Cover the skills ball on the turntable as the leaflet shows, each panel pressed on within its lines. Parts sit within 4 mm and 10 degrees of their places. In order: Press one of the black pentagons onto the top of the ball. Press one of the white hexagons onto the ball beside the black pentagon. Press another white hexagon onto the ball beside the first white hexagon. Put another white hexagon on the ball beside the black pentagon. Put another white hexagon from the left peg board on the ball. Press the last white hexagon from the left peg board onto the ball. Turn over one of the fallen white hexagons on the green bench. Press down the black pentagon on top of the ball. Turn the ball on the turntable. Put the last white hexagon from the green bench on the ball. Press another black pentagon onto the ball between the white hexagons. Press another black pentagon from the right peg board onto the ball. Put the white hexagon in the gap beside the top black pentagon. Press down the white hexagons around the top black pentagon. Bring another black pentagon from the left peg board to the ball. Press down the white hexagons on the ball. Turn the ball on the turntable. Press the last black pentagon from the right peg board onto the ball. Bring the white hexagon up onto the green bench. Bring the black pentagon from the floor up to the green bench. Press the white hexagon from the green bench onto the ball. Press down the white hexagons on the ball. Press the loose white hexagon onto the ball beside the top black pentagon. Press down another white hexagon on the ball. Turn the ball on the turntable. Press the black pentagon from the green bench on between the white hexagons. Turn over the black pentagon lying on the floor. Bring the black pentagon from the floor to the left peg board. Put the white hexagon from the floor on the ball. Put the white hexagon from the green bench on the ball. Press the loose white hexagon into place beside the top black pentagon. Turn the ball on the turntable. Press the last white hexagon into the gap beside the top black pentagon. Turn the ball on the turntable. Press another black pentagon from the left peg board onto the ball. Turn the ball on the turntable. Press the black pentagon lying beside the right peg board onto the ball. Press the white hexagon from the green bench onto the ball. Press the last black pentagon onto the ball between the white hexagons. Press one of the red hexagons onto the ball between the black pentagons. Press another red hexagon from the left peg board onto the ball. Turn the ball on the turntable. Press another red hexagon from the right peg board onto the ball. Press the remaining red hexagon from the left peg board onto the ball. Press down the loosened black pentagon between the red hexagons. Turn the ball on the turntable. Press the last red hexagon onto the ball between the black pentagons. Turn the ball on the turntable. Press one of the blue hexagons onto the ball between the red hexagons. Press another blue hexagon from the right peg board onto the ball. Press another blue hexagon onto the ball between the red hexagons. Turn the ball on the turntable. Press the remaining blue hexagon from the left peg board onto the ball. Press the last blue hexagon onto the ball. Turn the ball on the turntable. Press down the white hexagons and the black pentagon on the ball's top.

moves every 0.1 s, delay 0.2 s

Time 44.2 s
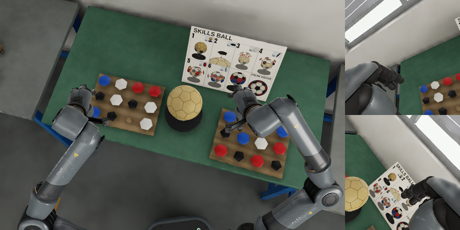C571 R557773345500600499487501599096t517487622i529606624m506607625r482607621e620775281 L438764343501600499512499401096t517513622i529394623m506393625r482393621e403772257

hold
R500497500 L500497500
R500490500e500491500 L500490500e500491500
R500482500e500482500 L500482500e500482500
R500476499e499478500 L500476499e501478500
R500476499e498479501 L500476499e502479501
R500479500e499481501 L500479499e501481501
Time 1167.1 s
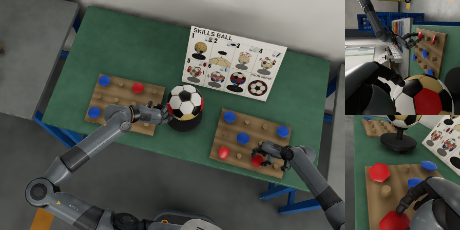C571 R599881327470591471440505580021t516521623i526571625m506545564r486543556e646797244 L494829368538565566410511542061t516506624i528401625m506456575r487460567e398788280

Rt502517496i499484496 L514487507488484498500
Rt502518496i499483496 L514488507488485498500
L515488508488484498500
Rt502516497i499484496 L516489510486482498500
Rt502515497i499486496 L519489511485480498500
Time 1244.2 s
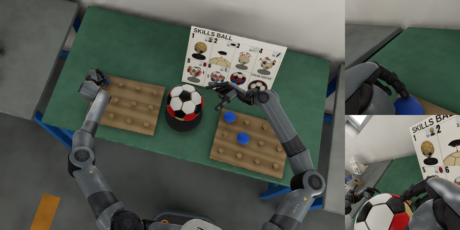C571 R545833381412531463470525592061t516494624i528599625m506544575r487540567e620805290 L421880424537591520559494419020t515479623i526429624m506455564r486458556e422806308

R481485502518481492500
R480485502518482491500
R480485501518482491500
R479487501518481491500
R479488501519481491500
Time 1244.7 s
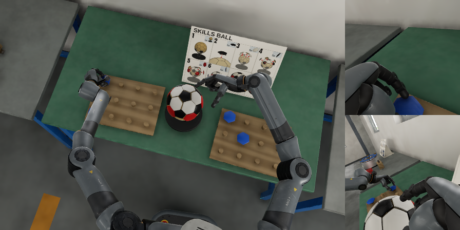C571 R536825381435559452441501581061t517494624i528599625m506544575r487540567e606799300 L421880424537591520559494419020t515479623i526429624m506455564r486458556e422806308

R479489500519481491500
R480491500518482492500
R480494500518482492500
R481496500518481491500
R482498499518481491500
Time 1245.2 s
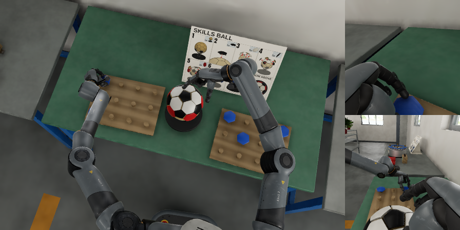C571 R526819382463584459416489553061t517494624i528599625m506544575r487540567e591791306 L421880424537591520559494419020t516479623i526429624m506455564r486458556e422806308

R484500499518482491500e483488502
R487503499517483492500
R490505499516484493500
R492507499514486494500
R494508499511489495500
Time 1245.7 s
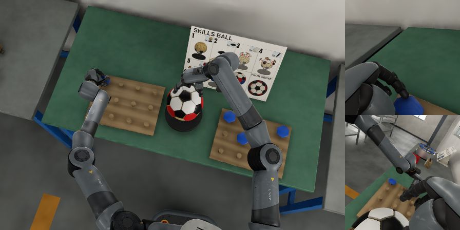C571 R518819382489598482402492517061t517494624i528599625m506544575r487540567e580785308 L421880424537591520559494419020t516479623i526429624m506455564r486458556e422806308

R496509499507493496500
R497509500504496498500
R498507500502497499500
R499504500
hold
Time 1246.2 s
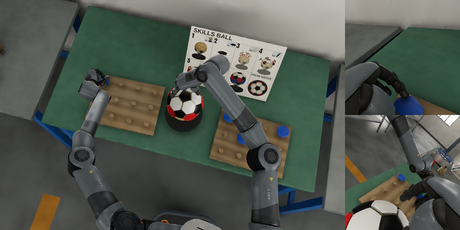C571 R515824382499600499400499497061t517494624i528599625m506544575r487540567e579786308 L421880424537591520559494419020t516479623i526429624m506455564r486458556e422806308

hold
R500500501
R500503502
R500506502
R501507502
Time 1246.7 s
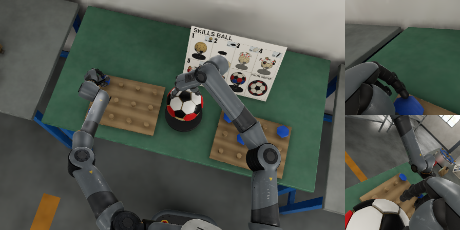C571 R515825382500600500400500496061t517494624i528599625m506544575r487540567e579786308 L421880424537591520559494419020t516479623i526429624m506455564r486458556e422806308

R501507502
R500509502
R500511501
R500511500
R500509500500502500500
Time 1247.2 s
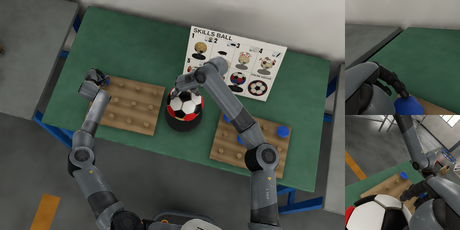C571 R516829383500600500400500496061t517494624i528599625m506544575r487540567e578788308 L421880424537591520559494419020t516479623i526429624m506455564r486458556e422806308

R501507501500508499500i500499500
R502506502500515500500i500498500e523502498
R502506502500524500500t503503501 Le501497502
R502505501500531501500t503504501i499496501 L500502500
R502504500500534501500t504505501
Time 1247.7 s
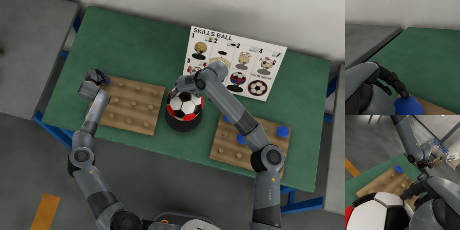C571 R516831383501600501401501512065t514491623i529601624m506544575r487540567e583790308 L421880424537591521559494419020t516479623i526429624m506455564r486458556e422806308

R502504499500535501500t504506501i499495501
R501504499500535501500t505506501i500494501
R500504499500534501500t505507502i499493501
R500504499500533501500
R499504498500530501500t505508502i499493501
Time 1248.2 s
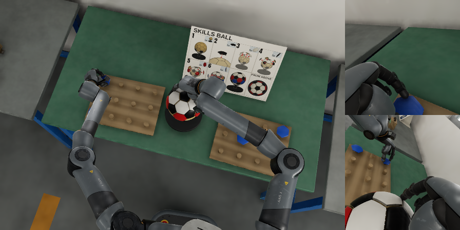C571 R517831383501600500427500568065t515491622i529601624m506544575r487540567e598786304 L421880423537591520559494419020t516479623i526429624m506455564r486458556e422805308

R499503498500524500500t505509503
R499504499500518500500t506510503i499493502
R498504499500510501500t506511503i499493502
Ri499493502
R498504500500501500500t506512503
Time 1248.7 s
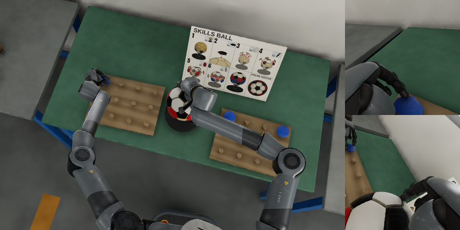C571 R518831382500600500463500593065t515491623i528600625m506544575r487540567e599784304 L421880423537591520559494419020t516479623i526429624m506455564r486458556e422805308

Rt507512503i499492502
R497504500t506510503i499494502
R497502500t506510503 L500500501
R497499500t507509503i500496502 L500498501
R497495500t507508502i500497501 L500493501t503485497i499514497
R497492500t505507502i500498501 L500487499499499499500t502491499i499509499r500499500
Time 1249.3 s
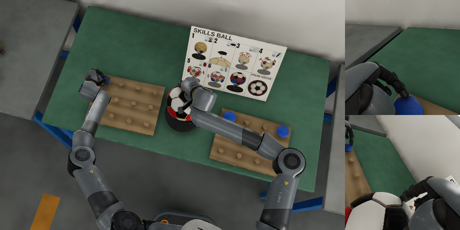C571 R518831382500600500464500593064t517491623i528600625m506544575r487540567e599784304 L421880423537591520559494419020t515479623i526429624m506455564r486458556e422805308

R499490500i500501500 L503481495497497495500t502493499i499507499
R502488500500500500500t500501500i501505498 L507478491495495491500
R509485501498499499500t496495499i500505499e502488498 L510478487493492487500t502494499i500506498
R517483502496497497500t495492498i501504499 L513480484491490483500t502495499i500505498r500501501
R529487503493495495500t495493498 L518482479489490480500t501494499m500500501
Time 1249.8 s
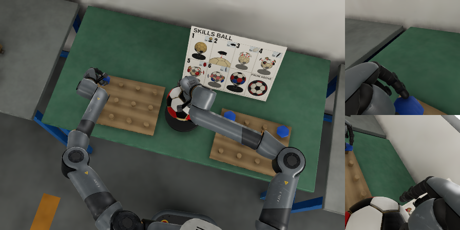C571 R517826382500600500464500593056t523498625i528598626m506544575r487540567e599782304 L422873421542589518562487422020t516479623i526429625m506455564r486457556e418800306

R538495504490492495500t497502500i500498500 L523483474488489479500t501492499i499508499
R545504502488489496500t499510500i499492500 L527485470487488478500t501487497i499512497
R548511499487487497500t500513500i499489500 L530487466487488477500t502484497i499515497
R548517496487486498500t500510500i499490500 L532489464487488477500t502483496i498516495m500500499r500500499
R546522492488485500500t500510500i499489500 L534491464487488478500i499516496
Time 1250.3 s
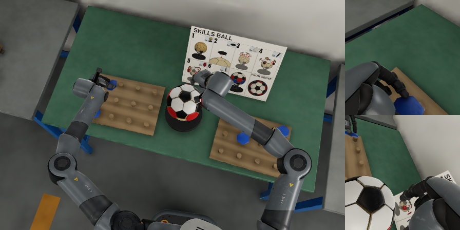C571 R534822383509599486454517587058t517496624i528598626m506544575r487540567e602779302 L434862409569571514564449442020t516479623i526429625m506455564r487458557e410792299

R543526490489484503500t500513500i499489500e512512495 L536493464487489478500t503485497i499515496e488489482
R541529488489484505500t500512500i499490500 L538495464487489477500t503486497i499513496e490489482
R539532486490484507500t500504500 L539496465487488477500t503487498i499512497e491491483
R537535485492485508500t500502499i500496499m500500499r500500499 L539497467487488478500t503488498r500499500e493493486
R534537484494485510500t500497500i500498500m500501500 L539498470488488478500
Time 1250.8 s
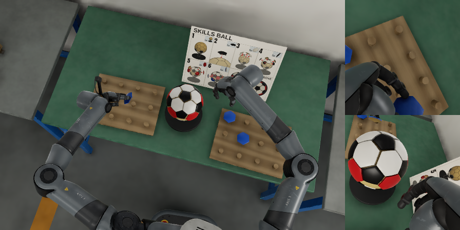C571 R559835378513594467431532564031t517514624i527580625m506544575r487540567e609785299 L454856389589542519545416472020t515479623i526429625m506455564r486458556e403785288

R531538483495485512500t500502500i500497500m500500501 L539499473488488477500i499511497
R529539482496486512500t500501500m500500501 L538500477488488477500t502489498
R526540481497488512500t500510499i499490498m500499498r500501499 L536500482488489478500
R522538482499490512500t500501500i500499500m500500499r500500501 L532501488489490480500
R517534483500492510500t500501500r500500501 L527500494490491482500
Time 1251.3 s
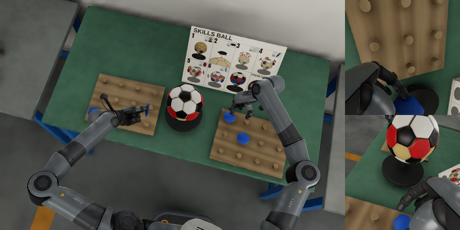C571 R577855369505591460410521538027t517516624i526575625m506544575r487540566e615798295 L475854374593509535510400500020t515479623i526429625m506455564r486457556e400784282

R510528485500495507500m500500501 L522500498492492485500t502490498i499509498
R505522487500497504500e505508493 L518500502494494489500t502491498i499508498e502515504
R503515490500498502500 L514500504496496493500t502495499i500504499e501513505
R501510493 L511500505498498496500m500500501r500501501e503510505
L507499504t502494499i500505499e501506503
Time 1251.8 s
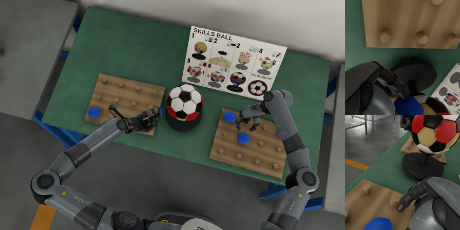C571 R585872360495591459404506526024t517519623i526574625m506544575r487540567e617808291 L489853372586489550478404516020t515479623i526429625m506455564r486457556e400790284

R500501500 Lt501493499i499507499
hold
R499500499 Lm500500499r500500499
hold
hold
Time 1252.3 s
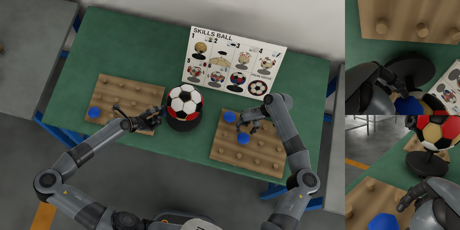C571 R585875358494591459403505525024t517519623i526574625m506544575r487540567e618809290 L492853373585487552474405518020t516479623i526429625m506455564r487458557e401793286

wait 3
Lt501494499i499505499m500500501r500500501
hold
hold
R499502496 L501500504498500498500
R498505492 L503500509497501497500
R498506491 L504500510497501497500e504511506
R499506492 L504500509498501498500e503511504
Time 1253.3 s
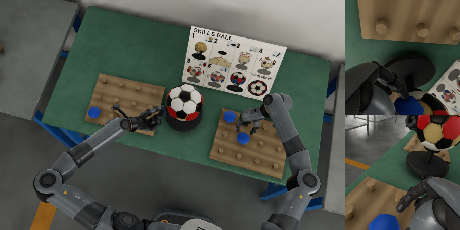C571 R585875357494591459403506525024t517519623i526574625m506544575r487540567e619809289 L492853374584486552473406519020t516479623i526429625m506455564r487458557e401794286

R499506493 L503500505e501508501
R499506494 L503499501e501503501
R499506496 Le500500500
R500505499
R500505500
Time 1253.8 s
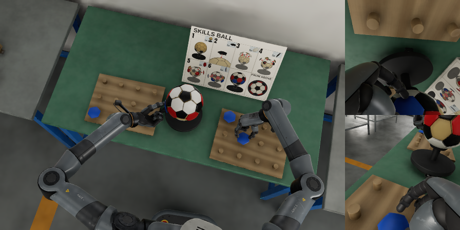C571 R584878353494591459403506525024t517519623i526574625m506544575r487540567e622810286 L494853378585485551470407522020t516479623i526429625m506455564r487458557e403798288

R500504500
hold
hold
Rt500503500i500497500
Rt500504499i500496499
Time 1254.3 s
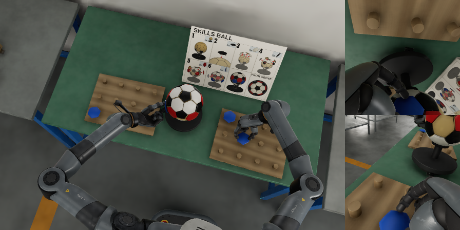C571 R584881353494591459403506525024t517519623i526574625m506544575r487540567e621811286 L494853377585485551470407522020t516479623i526429625m506455564r487458557e403798288

Rt500509499i499491498m500500497r500500497
Rt500509499i499491498
Rm500500497r500500497
Rt500509499m500500497r500500497
Rt501511498i499490498m500500497r500500497
Rt501512497i499488497m500500497r500500497
Rt501514497i499486497m500500497r500500497
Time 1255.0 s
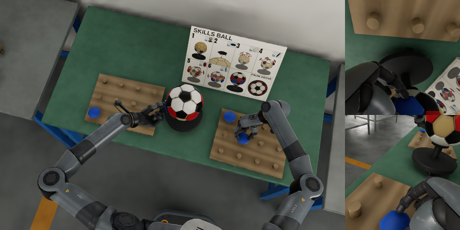C571 R584881353494591459403506525020t517521624i526571625m506544571r487540563e621811286 L494853377585485551470407522020t516479623i526429625m506455564r487458557e403798288

Rt502517496i499483496m500500497
Rt502518496i499483495m500500497r500501497 L501500501500499500500
Rm500500497 L502500502500498500500
Rt502516497i499484496
Rt502515497i499485496m500501498r500501499
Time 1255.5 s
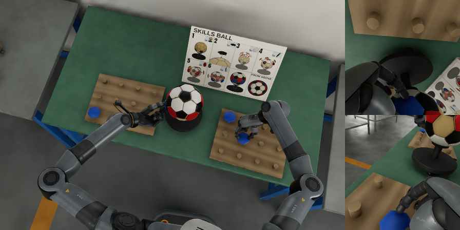C571 R584881353494591459403506525020t516521623i526571625m506544566r487540559e621811286 L494853378584485551470407522020t516479623i526429625m506455564r487458557e403798288

Ri499486496
Rt502513498i499487497r500501499
Ri499488497r500501499
Rt502512498
Ri499489498
Rt501510498i499490498 L500500500500499500500
L500500499500498500500
Rt501509498i499491498 L501499499
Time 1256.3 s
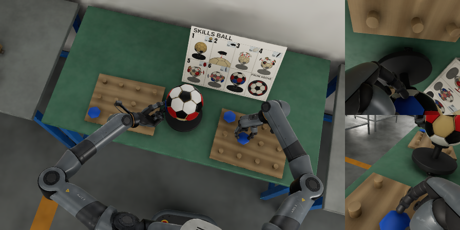C571 R584881353494591459403506525020t516521624i526571625m506545564r486543556e621811286 L495853378584485553470407521020t516479623i526429625m506455564r487458557e403798288

Rt501508498i499492498 L502499500
Ri499493498 L502500501
Ri499492498 L502500500
Rt501511498i499489497 L502500500
R500501500t502516497i499484496 L502500500
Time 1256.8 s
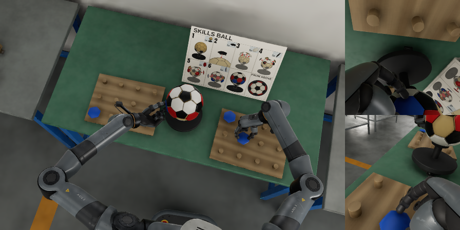C571 R584881353494591459403506525020t516521623i526571625m506545564r486543556e621811286 L495852378583485554470407521020t516479623i526429625m506455564r487458557e403797288

Rt502517496i499483495 L502500501
Rt502518496
Rt502517496 L501500500
Ri499484496
hold
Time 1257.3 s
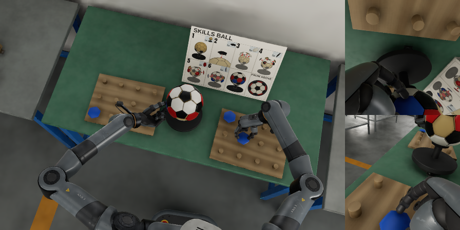C571 R584881353495591459403506525020t516521623i526571625m506545564r486543556e621811286 L496852378583485554470407521020t516479623i526429625m506455564r487458557e403797289

hold
L500500502501506500500t501496499i500504499m500500501r500500501
Rt502515497i499485496 L500501503503512499500t501498500i500502500m500501502r500501502
Ri499486496 L500501503503514499500m500501503
Rt502514497 L500501503502513499500r500501502
Ri499487497 L500500502501508500500i500502499m500500502r500500502
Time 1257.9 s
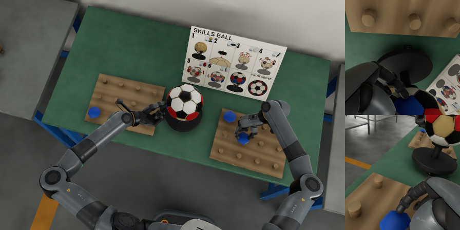C571 R584881353495591459403506525020t516521623i526571625m506545564r486543556e621811286 L496852378587483546471407522020t516479623i526429625m506455565r487458558e404801289

L501500501501503500500
Lt500498500i500501500m500500502r500500502
Lt500499500i500501500m500500502
Lm500500502r500501502
Li500499500m500500502r500501502
